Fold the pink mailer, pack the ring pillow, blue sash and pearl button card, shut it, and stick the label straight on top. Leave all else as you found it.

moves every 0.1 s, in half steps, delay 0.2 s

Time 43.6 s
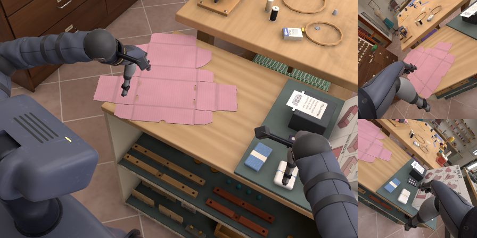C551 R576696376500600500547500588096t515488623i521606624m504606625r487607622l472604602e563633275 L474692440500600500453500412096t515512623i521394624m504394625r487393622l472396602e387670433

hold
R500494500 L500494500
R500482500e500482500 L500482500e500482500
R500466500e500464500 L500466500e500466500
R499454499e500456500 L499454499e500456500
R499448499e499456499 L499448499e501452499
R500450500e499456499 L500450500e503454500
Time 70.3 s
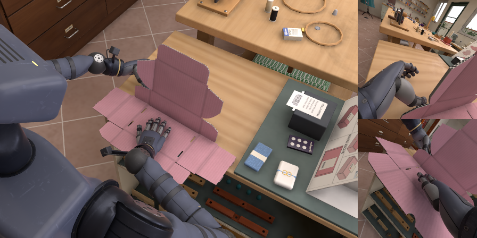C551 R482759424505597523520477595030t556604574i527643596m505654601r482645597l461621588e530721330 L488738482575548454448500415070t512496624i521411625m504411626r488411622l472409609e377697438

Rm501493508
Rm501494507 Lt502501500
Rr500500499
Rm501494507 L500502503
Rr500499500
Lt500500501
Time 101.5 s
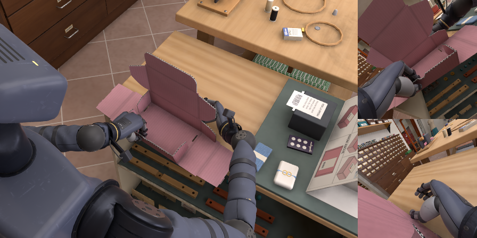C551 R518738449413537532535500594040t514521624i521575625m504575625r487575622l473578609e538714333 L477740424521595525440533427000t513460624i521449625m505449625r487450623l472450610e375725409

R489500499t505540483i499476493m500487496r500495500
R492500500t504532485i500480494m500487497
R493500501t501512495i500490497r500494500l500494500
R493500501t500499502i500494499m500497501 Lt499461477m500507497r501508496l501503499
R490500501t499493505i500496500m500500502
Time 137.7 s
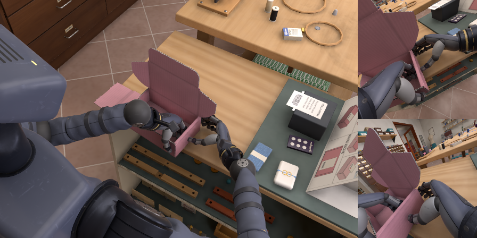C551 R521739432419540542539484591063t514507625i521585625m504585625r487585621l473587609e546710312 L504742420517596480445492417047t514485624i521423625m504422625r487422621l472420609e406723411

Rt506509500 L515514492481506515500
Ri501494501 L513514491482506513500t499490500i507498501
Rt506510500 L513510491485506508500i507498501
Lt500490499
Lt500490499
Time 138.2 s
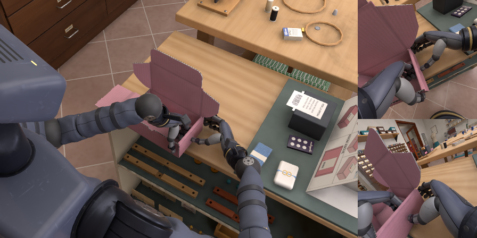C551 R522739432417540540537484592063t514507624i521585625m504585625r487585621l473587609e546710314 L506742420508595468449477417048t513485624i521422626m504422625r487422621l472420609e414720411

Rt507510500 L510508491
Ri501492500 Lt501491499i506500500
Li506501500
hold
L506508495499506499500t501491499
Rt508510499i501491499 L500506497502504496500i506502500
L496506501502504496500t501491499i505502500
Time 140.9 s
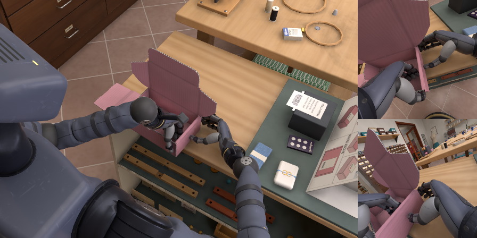C551 R521739433417539541537484591059t515510624i521583625m504585625r487585621l473587609e546711314 L503742421517595473463481409048t515485624i521422626m504422625r487422621l472420609e411723408

R493504498t500500501 Lt504493500
hold
L496498498504500502500t504492500
Rt501500500 L486496494510504502500
Ri500493500 L478494491513506502500t504492500
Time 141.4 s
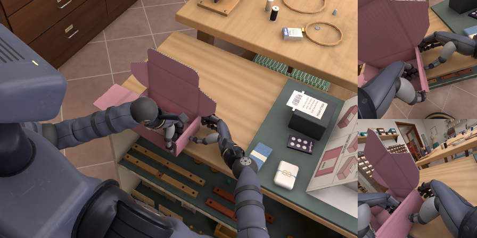C551 R521739433417539541537484591060t514509625i521584626m504585625r487585621l473587609e545711314 L503742421516595474463482409048t515485624i521422626m504422625r487422621l472420609e411723409

Rt501500500 L475494490511506503500
Ri500497500 L479496492508506503500t501495500
Lt499498499
Ri500502500 L497500500501500501500t498501500
Ri500505500 Lt497505500
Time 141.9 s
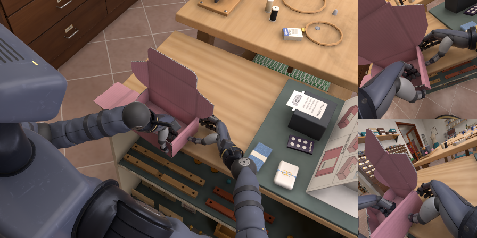C551 R520740433417539541537484591058t515509625i521579626m504585625r487585621l473587609e545711314 L498741419514597481459488410041t519479625i521422626m504422625r487422621l472420609e407724409

Ri500506500 Lt497505500
Lt498504500
hold
hold
hold
L499500501
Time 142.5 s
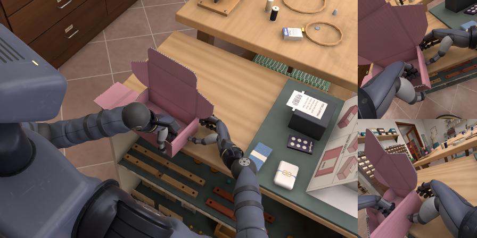C551 R520740433417538541538484591061t515509625i521585626m504585625r487585621l473587609e545711314 L498741419513597481459488410046t516484624i521422626m504422625r487422621l472420609e407724409

hold
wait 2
L494470500e505490517
L492440497e509472543
L494424497e516454559
L499424499501502501500e523446560
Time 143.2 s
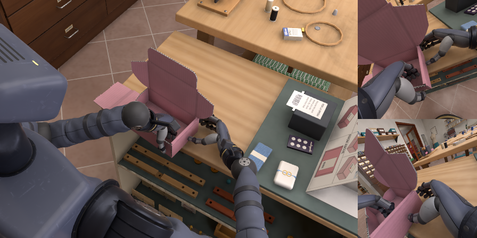C551 R520740433417538541538484591061t515509625i521585626m504585625r487585621l473587609e545711314 L497739419513597481459488410046t516484624i521422626m504422625r487422621l472420609e407723411

L513444505506504503500e526446555
L525472510510508505500e526450544
L535492514514512506500e524454535
L539502516517514506500e526464522
L540506517518514505500e528474510
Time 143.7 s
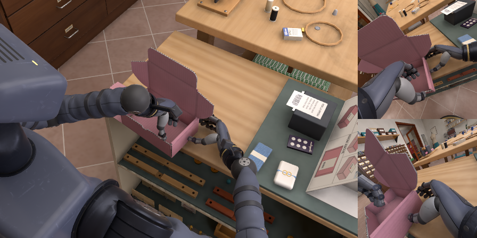C551 R520740433417538541537484591061t515509625i521585626m504585625r487585621l473587609e545711314 L499723420511598485456492410046t516484624i521422626m504422625r487422621l472420609e413710425

L539506516517512504500e527482505
L525504510510508502500
R500500500
hold
L497500500500500500500
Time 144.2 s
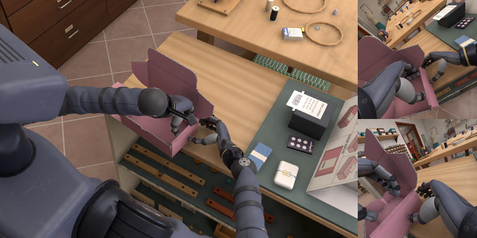C551 R520740433417538541538484591061t515509625i521585626m504585625r487585621l473587609e545711314 L508724425505600498447502415046t516484624i521422626m504422625r487422621l472420609e420703429

hold
hold
hold
hold
hold
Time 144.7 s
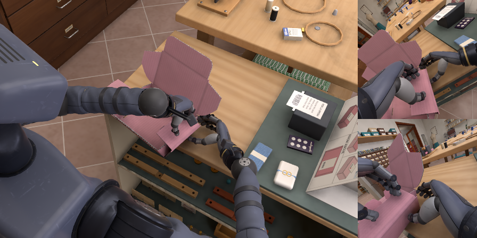C551 R520740433417538541537484591061t515509625i521585626m504585625r487585621l473587609e545711314 L508724425505600499447502415046t516484624i521422626m504422625r487422621l472420609e419703429

hold
hold
L479486495504502496500t499506500i500494500m500494500r500495500l500494500
L457476488510504491500t499512500i500488500m500488500r500488500l500488499
L434486482518508481500l500490499
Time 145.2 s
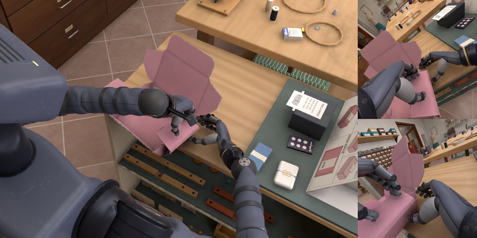C551 R520740433417538541537484591061t515509625i521585626m504585625r487585621l473587609e545711314 L508724425505600499447502415046t516484624i521422626m504422625r487422621l472420609e419703429

R499500501500496500500 L420504478525510474500
R499500511500480497500 L418516475530510470500
R502500523502462496500 L425522477531510469500
R502500526503454494500 L443536479536502465500e398526477
R499500523503456494500 L461544484538496462500e425528466
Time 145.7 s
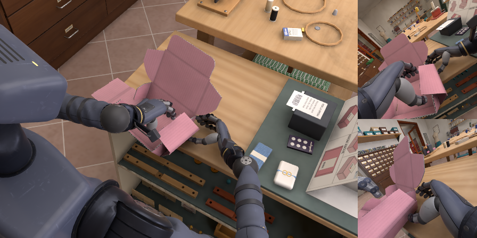C551 R520740434414539532528483595061t515509625i521585626m504585625r487585621l473587609e545711322 L490723420528594519444532424070t514495624i521411626m504411625r487410621l472408608e392710430

R493498507502470496500 L487528495527496476500
R488498490501488499500 L511512512
R487500482500496500500 L525502521501500499500
R485502484500498500500i500499500 L526502525t501499500
R482500486500498500500 L523502525
